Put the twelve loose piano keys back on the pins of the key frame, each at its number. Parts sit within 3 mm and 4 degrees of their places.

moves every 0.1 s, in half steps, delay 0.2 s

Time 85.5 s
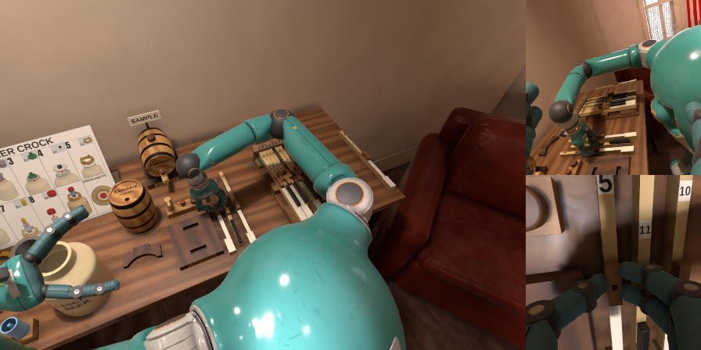C549 R460710398519598508590480539009t500488645i512513646m488513646e515644427 L425622313582507557551535422126t500575645i512426647m488426647e392689272

R500422500
R510414503e512448499
R527418512e533450508
R551440521498500502500e559464520
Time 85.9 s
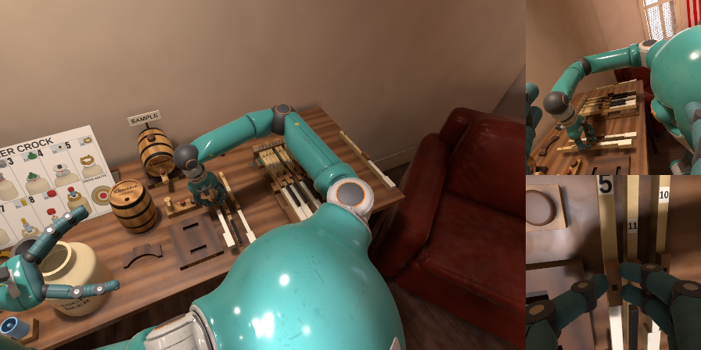C549 R460699398518598508590480539009t500488645i512513646m488513646e516638427 L425622313582507557551535422126t500575645i512426647m488426647e392689272

R578470531
R595494538498500502500
R597500540
R597500538500500502500
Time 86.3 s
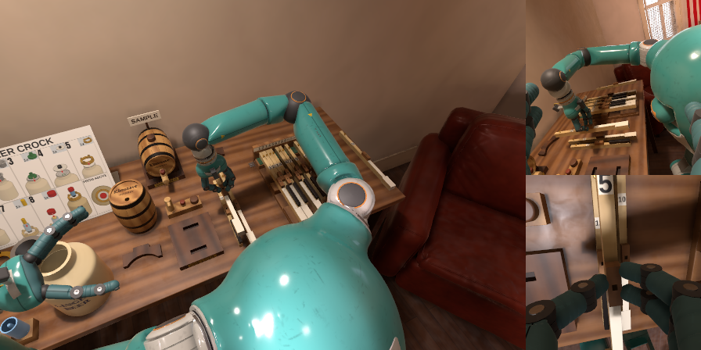C549 R470686402517598507590481539009t500488645i512513646m488513646e527630431 L424622313582507557551535422126t500575645i512426647m488426647e392690272

R597500538498500502500
R597500540
R597500538498500502500e618492488
R597500538e623486478
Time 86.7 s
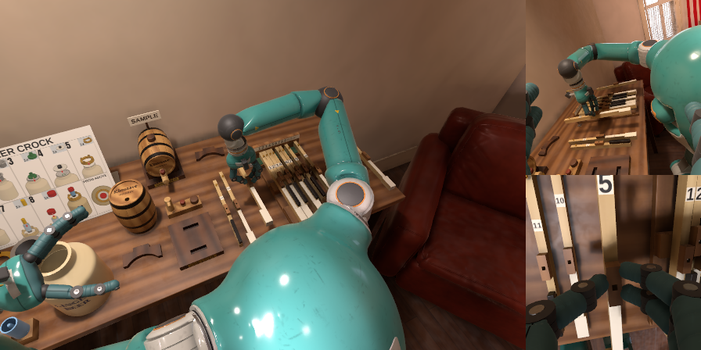C549 R488686409515599507590483539009t500488645i512513646m488513646e552630435 L425622313582507557551535422126t500575645i512426647m488426647e392689272

R597500538498500502500e618486466
R593500538
R589500536500500502500
R572504529
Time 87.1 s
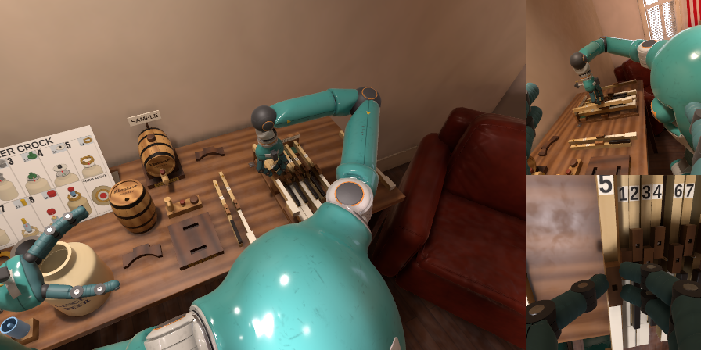C549 R512686419513599505591486540009t500488645i512513646m488513646e578628431 L425622313582507557551535422126t500575645i512426647m488426647e392690272

R547514519500500500500
R523516509
R508508503
hold
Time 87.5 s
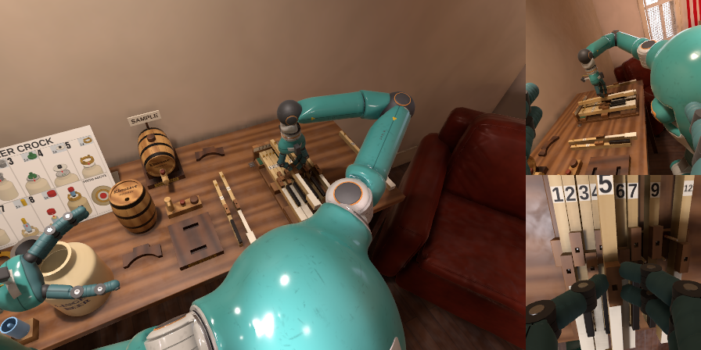C549 R527687425512599505591487540009t500488645i512513646m488513646e595627422 L425622313582507557551535422126t500575645i512426647m488426647e392690272

hold
R498504500504500500500
R498510500506500500500
R500512498506502500500
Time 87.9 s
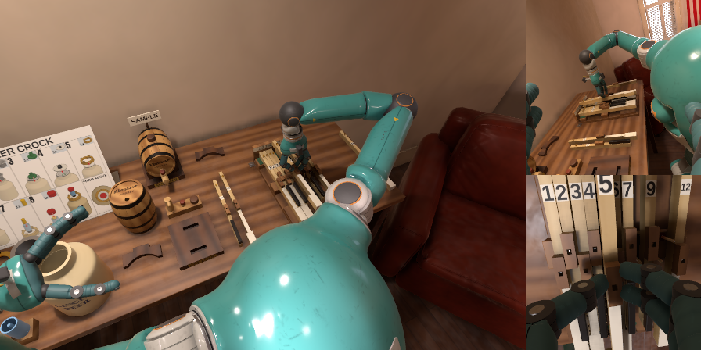C549 R528689426512599505591487540009t500488645i512513646m488513646e596627422 L425622313582507557551535422126t500575645i512426647m488426647e392689272

R500508498506502500500
R500508498506500502500
R502510496506498504500
R502514498
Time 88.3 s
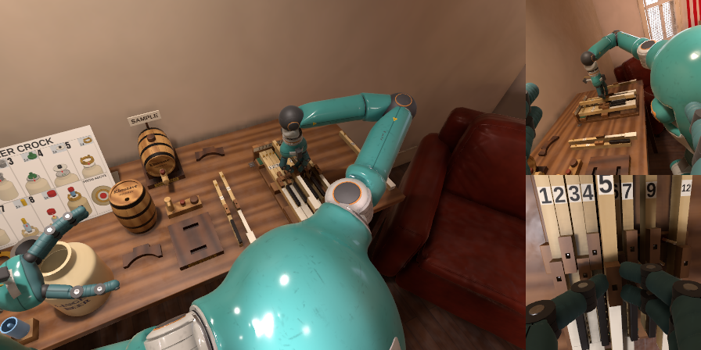C549 R528691426512599509591485538009t500488645i512513646m488513646e596627422 L425622313582507557551535422126t500575645i512426647m488426647e392689272

R500516498502500502500
R500516500
R500514500502500502500
R500510498506500502500
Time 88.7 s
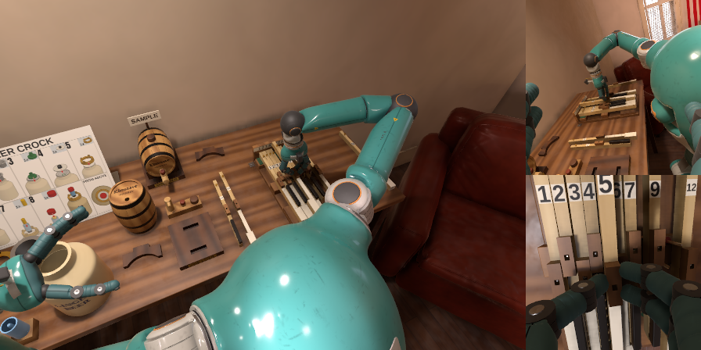C549 R528693425510599513591485538009t500488645i512513646m488513646e596627422 L425622313582507557551535422126t500575645i512426647m488426647e392689272

R502506498508500503500
R502502498
hold
hold
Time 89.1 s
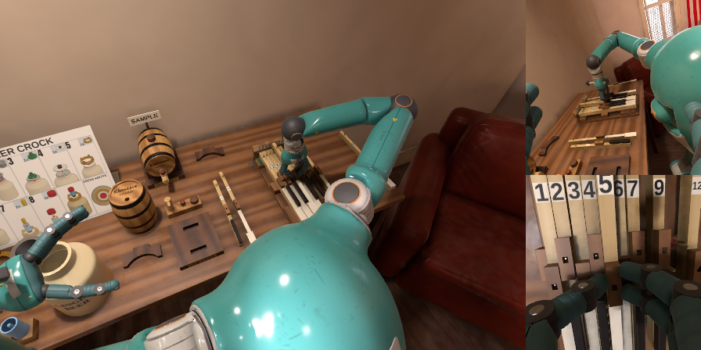C549 R528696425509598516591485538009t500488645i512513646m488513646e597628421 L425622313582507557551535422126t500575645i512426647m488426647e392689272

hold
Rt500506497i500495498m500495498
Rt500501500i500499500m500499500
Rt500498500i500502500m500502500
Rt500498500i500503500m500503500
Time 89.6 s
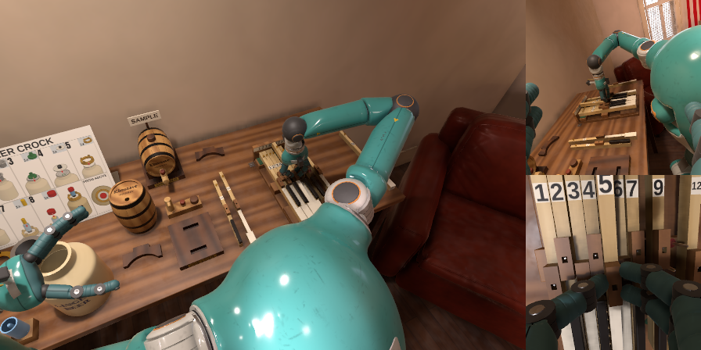C549 R528696425509598517591486538009t500488645i512513646m488513646e597628421 L425622313582507557551535422126t500575645i512426647m488426647e392689272

Rt500498500i500503500m500503500
Rt500498500i500502500
Rt500497500m500501500
hold
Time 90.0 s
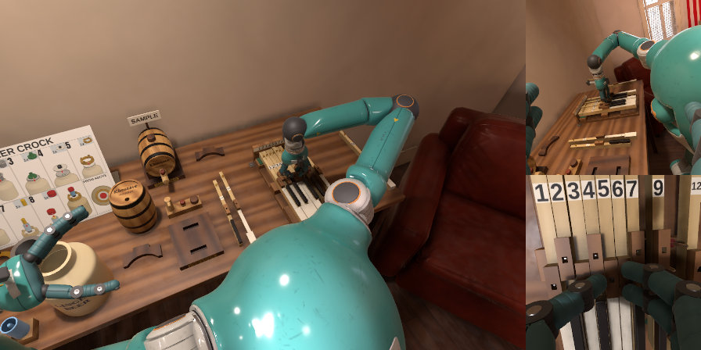C549 R528696425508598517591486538013t500485645i512515646m488515646e597628421 L425622313582507557551535422126t500575645i512426647m488426647e392689272

R496490498
R488474495
R465472486498500500500
R436484474496500500500
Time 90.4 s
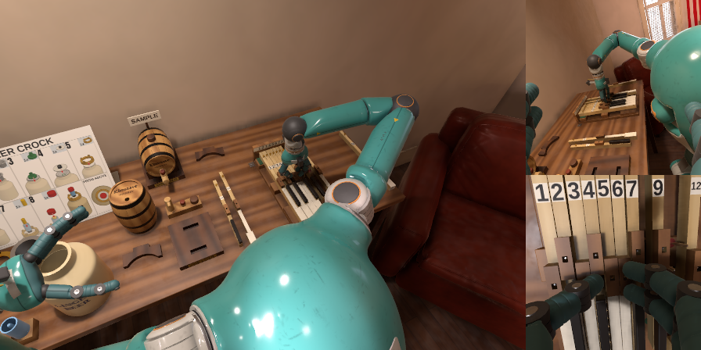C549 R528695425508598517591486538017t500482646i512516647m488517646e597627421 L425622313582507557551535422126t500575645i512426647m488426647e392689272

R414498465492500501500e405512552
R405504462492500503500
R403506460492500503500
R403508460492500503500
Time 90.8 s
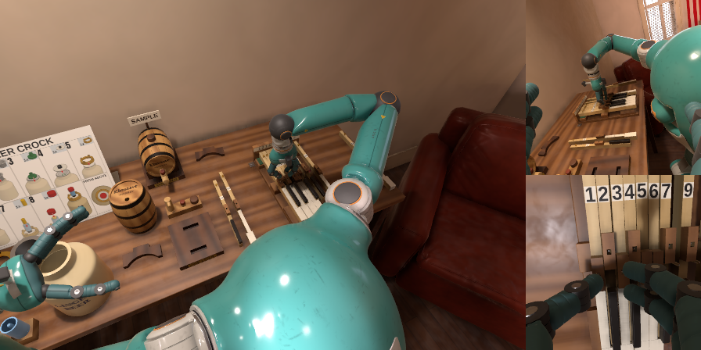C549 R516691420508599514591487538018t500482646i512516647m488517646e584629429 L425622313582507557551535422126t500575645i512426647m488426647e392689272

R403506460492500503500
R403506460492498503500e394510511
R409514462492498503500
R418526467492500503500
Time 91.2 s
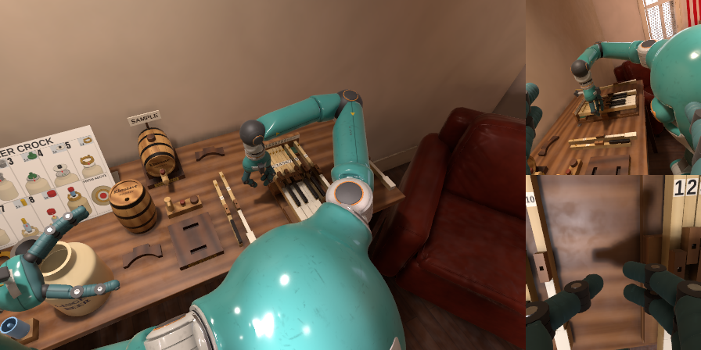C549 R495693411507599508592491539018t500482646i512516647m488517646e560633436 L425622313582507557551535422126t500575645i512426647m488426647e392689272

R440538476494500502500
R471542488
R494532496
R500514500
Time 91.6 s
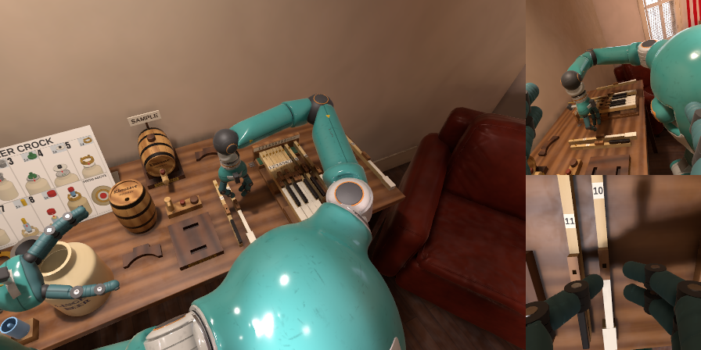C549 R478698404506600503591494540018t500482646i512516647m488517646e541638436 L424622313582507557551535422126t500575645i512426647m488426647e392689272

R500504500
hold
hold
R502514502
R502528502
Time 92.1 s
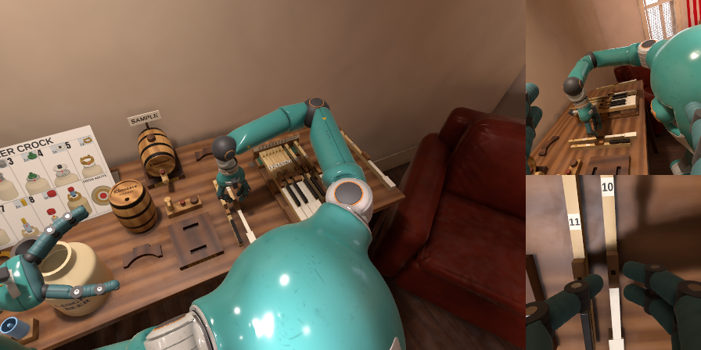C549 R477702403505600502591494540018t500482646i512516647m488517646e540640436 L425622313582507557551535422126t500575645i512426647m488426647e392689272

R500532502
R498528500
R500518500
hold
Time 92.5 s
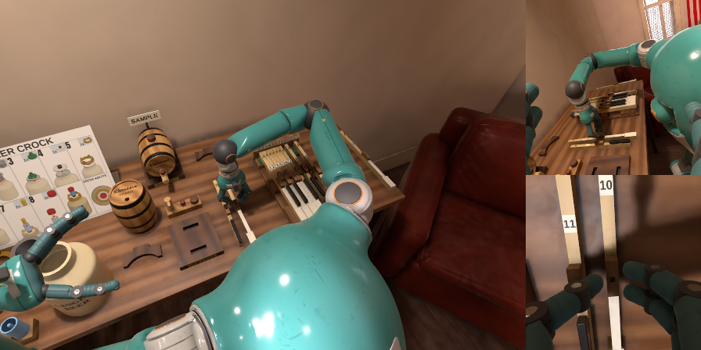C549 R477707403505600502591494540018t500482646i512516647m488517646e541643436 L425622313582507557551535422126t500575645i512426647m488426647e392689272

hold
hold
Rt500505500i500495500m500496500
hold
Rt500505500i500495500
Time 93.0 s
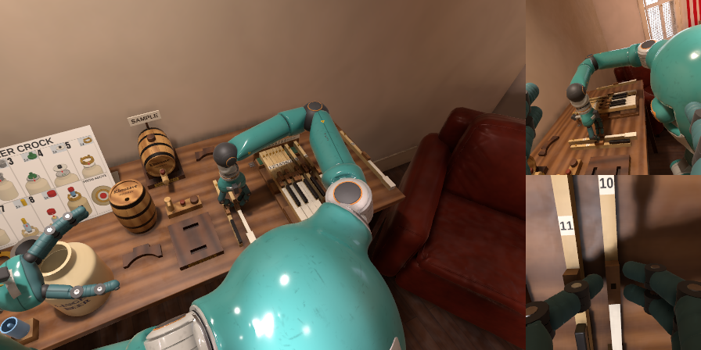C549 R477709403505600502591494540018t500482646i512516647m488517646e541644436 L425622313582507557551535422126t500575645i512426647m488426647e392689272

Rt500505500i500495500m500496500
Rt500500499i500499500m500496501
Rt500503499i500497499m500499500
Rt500508496i500494497m500495498
Rt500514494i500491496m500492496
R500490500t500514494i500490496m500491496
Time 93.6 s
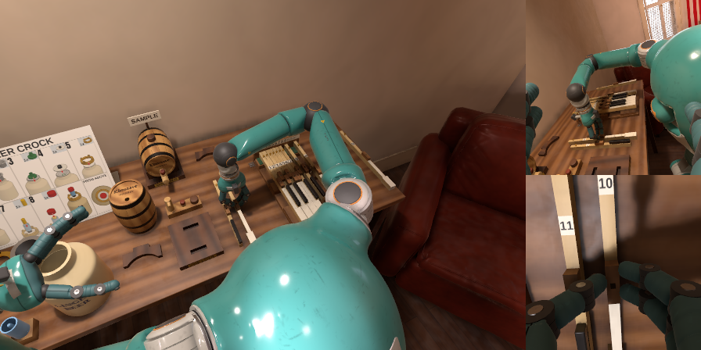C549 R477709403505600503591494540010t500485646i512512647m488512647e541644436 L425622313582507557551535422126t500575645i512426647m488426647e392689272

R500468500i500490496
R512448505
R531438514
R554440523m500491496e566456502
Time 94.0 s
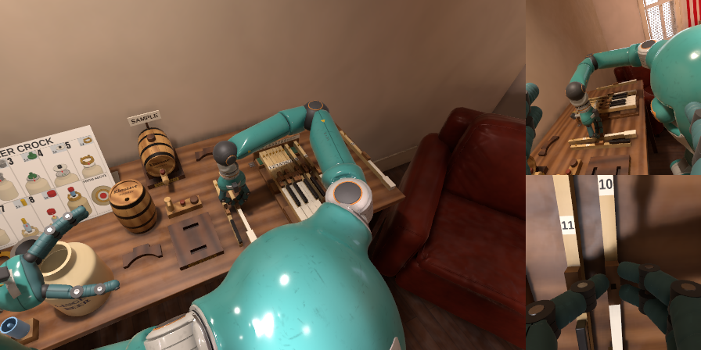C549 R477706403505600502591494540008t500488645i512512647m488512646e541642436 L425622313582507557551535422126t500575645i512426647m488426647e392689272

R568446530
R580456533498500500500
R585464537
R589474538
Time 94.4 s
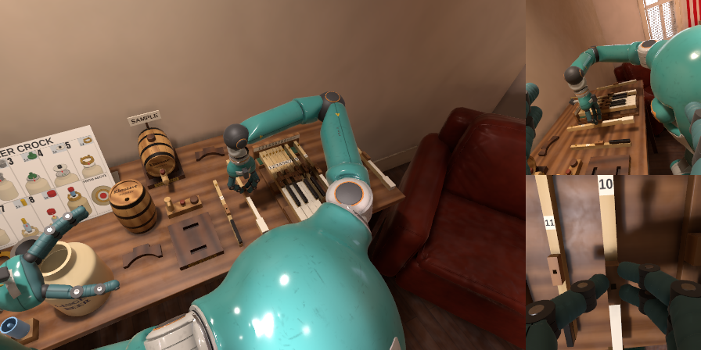C549 R487694408505600503591495540008t500488645i512512647m488512646e553634436 L425622313582507557551535422126t500575645i512426647m488426647e392690272

R591480538
R593488540
R593494540
R595500542
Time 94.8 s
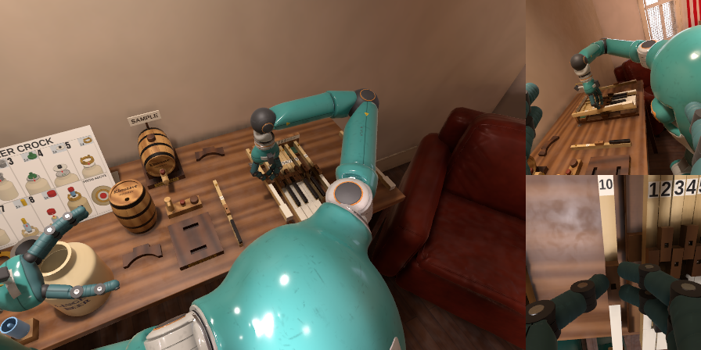C549 R506688416504600502591495540008t500488645i512512647m488512646e577630432 L425622313582507557551535422126t500575645i512426647m488426647e392690272

R595500542
R593500540
R589500538
R574502531
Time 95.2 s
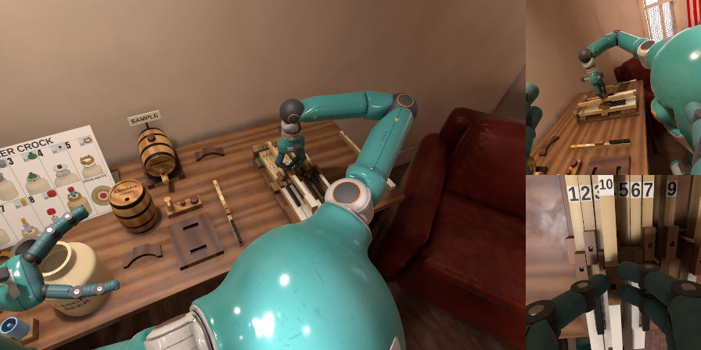C549 R527687425505600502591495540008t500488645i512512647m488512646e599626420 L425622313582507557551535422126t500575645i512426647m488426647e392690272

R552506523
R529508512
R510504505
hold
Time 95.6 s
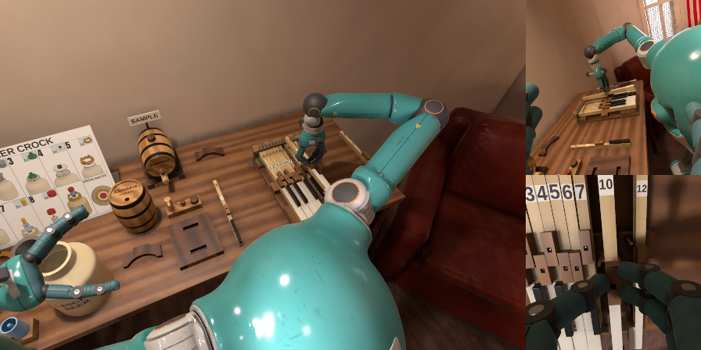C549 R542688432505600502591495540008t500488645i512512647m488512646e610622408 L425622313582507557551535422126t500575645i512426647m488426647e392689272

hold
R500504500504500500500
R500508500506500500500
R502510500506502502500
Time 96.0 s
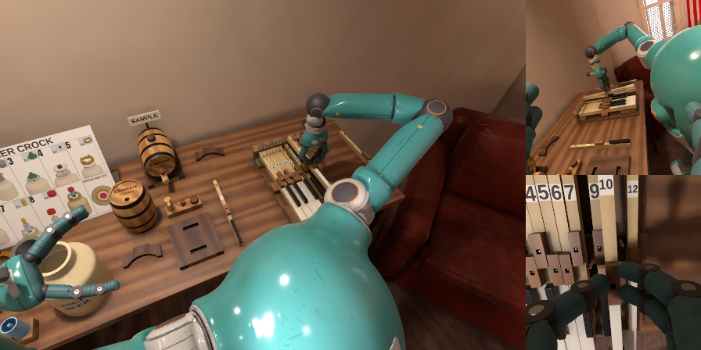C549 R544688432505600502591495540008t500488645i512512647m488512646e611622407 L425622313582507557551535422126t500575645i512426647m488426647e392689272

R502510500
R502510498504500502500
R500510496506500502500e510502493
R500512498506500502500e508506495
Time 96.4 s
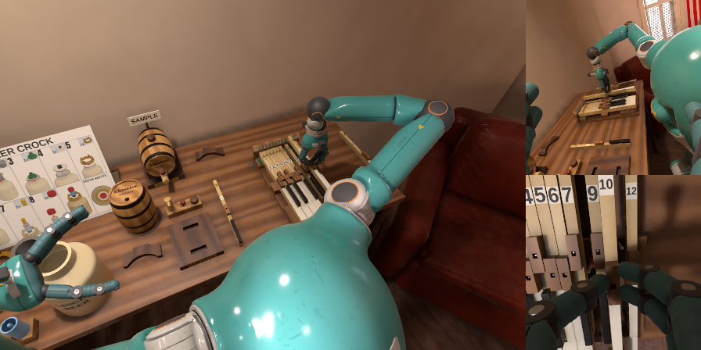C549 R544690433504600506592494539008t500488645i512512647m488512646e612621406 L425622313582507557551535422126t500575645i512426647m488426647e392689272

R500514500504500502500
R500516500
R500516498502500502500
R502514498504500504500
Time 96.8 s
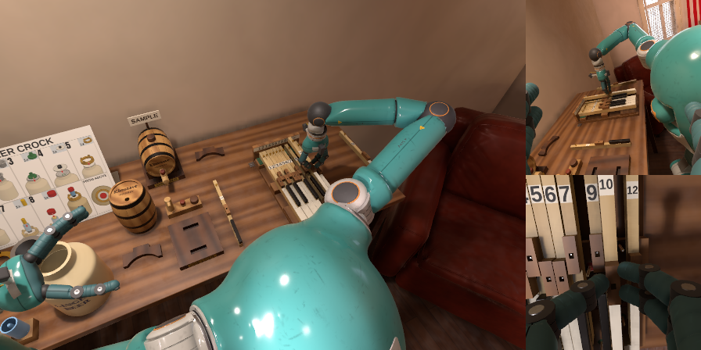C549 R544693432503600509592493539008t500488645i512512647m488512646e613622405 L425622313582507557551535422126t500575645i512426647m488426647e392690272

R502510498508500503500
R500506498
R500502498
hold
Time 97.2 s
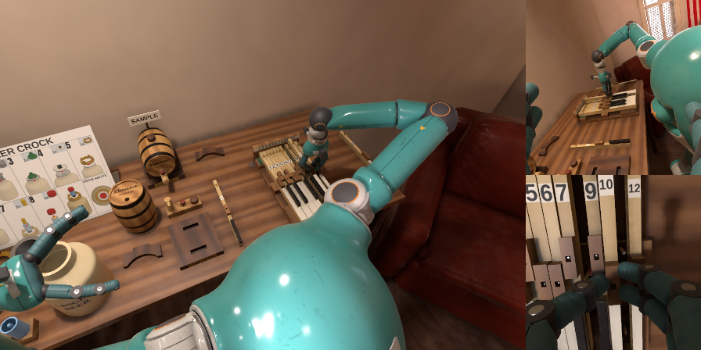C549 R544696432501599513592494539008t500488645i512512647m488512646e614621404 L425622313582507557551535422126t500575645i512426647m488426647e392689272

hold
Rt500509496i500492497m500493497
Rt500503499i500497499m500498499
Rt500499500i500501500m500501500
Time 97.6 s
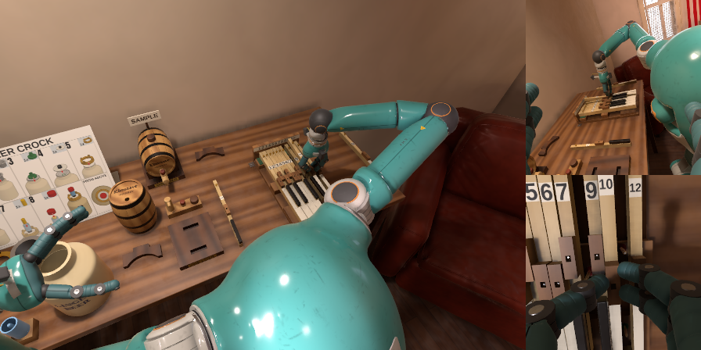C549 R544696432501599513592494539008t500488645i512512647m488512646e614621403 L425622313582507557551535422126t500575645i512426647m488426647e392689272

R500500500t500498500i500502500m500502500
Rt500497500i500503500m500503500
Rt500497500i500503500m500503500
Ri500503500m500502500
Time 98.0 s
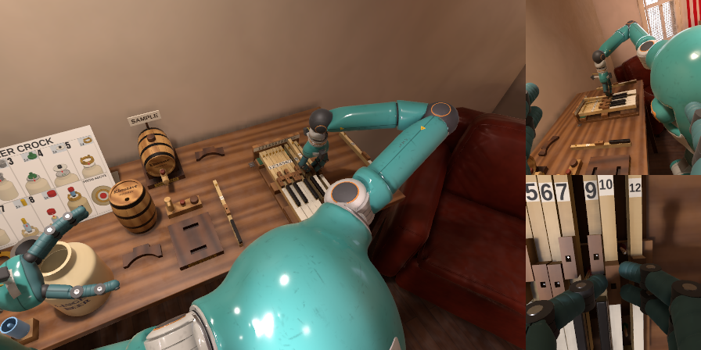C549 R544696432501599513592494539011t500486645i512513647m488514646e614621403 L425622313582507557551535422126t500575645i512426647m488426647e392689272

Rt500498500
R500498500
R506482504
R519468509
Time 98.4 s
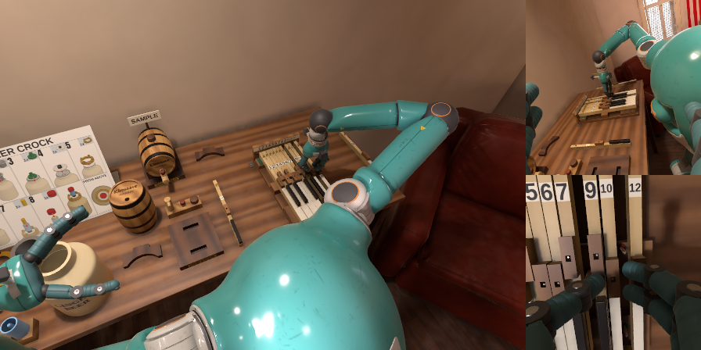C549 R544696432501599513592494539016t500483645i512516647m488516646e614621403 L425622313582507557551535422126t500575645i512426647m488426647e392689272

R546472523498500500500
R573488537496500498500
R589500544494500498500m500501500
R591504546494500498500e521496459
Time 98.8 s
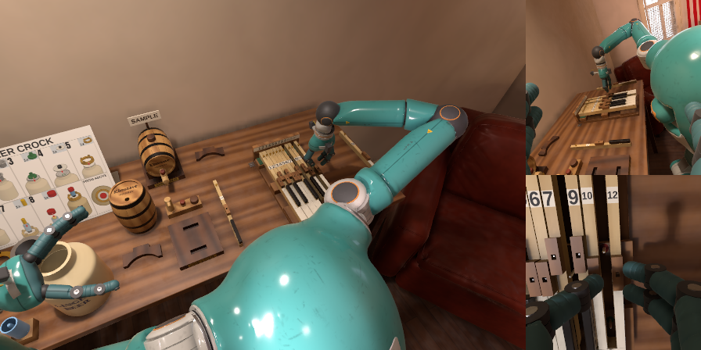C549 R551691435501599512592494539017t500483645i512517647m488516646e616620399 L425622313582507557551535422126t500575645i512426647m488426647e392689272

R593506546496500498500e518500467
R591506546496500498500e512498475
R593506548496500498500e507498484
R593508548496500498500e502500494
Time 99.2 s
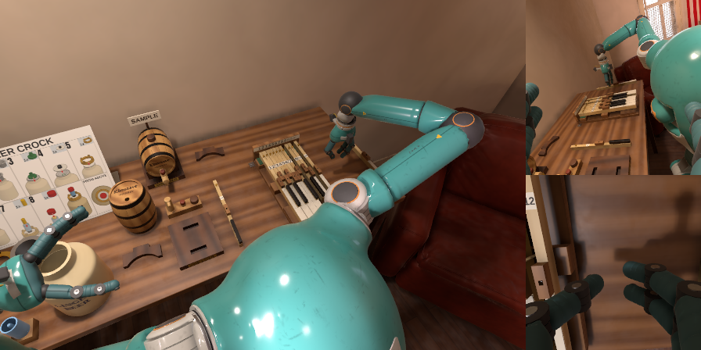C549 R571692445502600508592495539017t500483645i512517647m488517646e621618389 L425621313582507557551535422126t500575645i512426647m488426647e392689272

R591506546496500496500e500502502
R591508546496500496500e499504508
R583520543496498498500e495506516
R568532536496498498500e493508520
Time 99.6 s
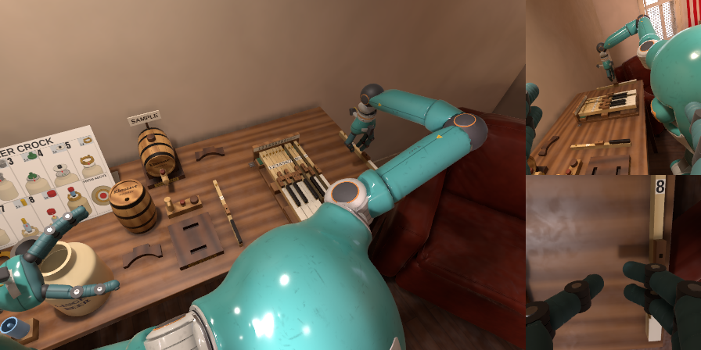C549 R591693455504600504592495539017t500483645i512517647m488517646e622618387 L425622313582507557551535422126t500575645i512426647m488426647e392689272

R539538522
R515536509
R504524502
hold
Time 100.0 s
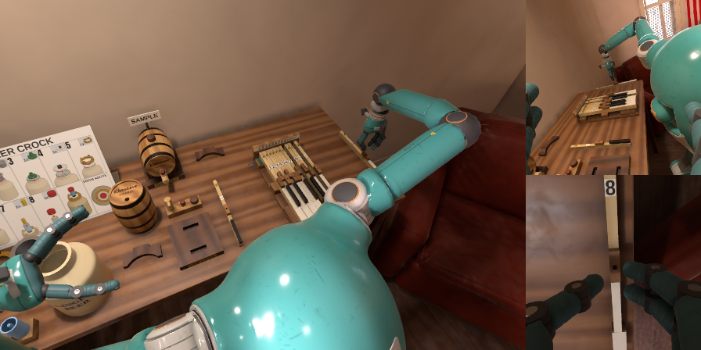C549 R603700461504600502591496540018t500483645i512517647m488517646e621620391 L425622313582507557551535422126t500575645i512426647m488426647e392689272

hold
hold
R498512502
R498526504
R500532502
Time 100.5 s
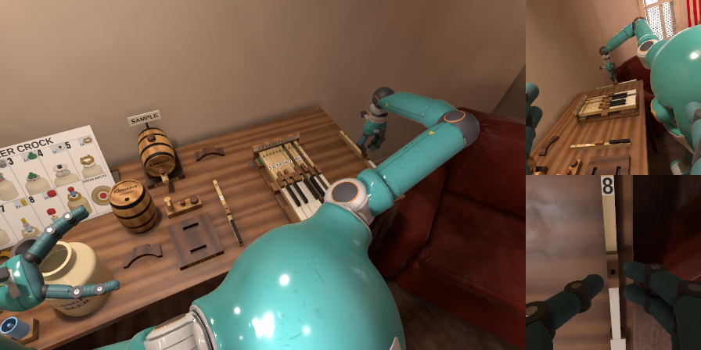C549 R603702461505600502591495540018t500483645i512517647m488517646e621620392 L425622313582507557551535422126t500575645i512426647m488426647e392689272

R500528500
R500518500
hold
hold
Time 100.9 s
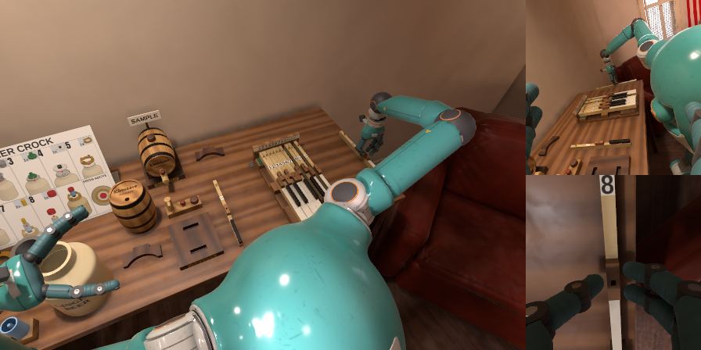C549 R603708462505600502591495540018t500483645i512517647m488517646e620621394 L425622313582507557551535422126t500575645i512426647m488426647e392689272

hold
Rt500505500i500494500m500495500
hold
hold
Ri500499499m500495500
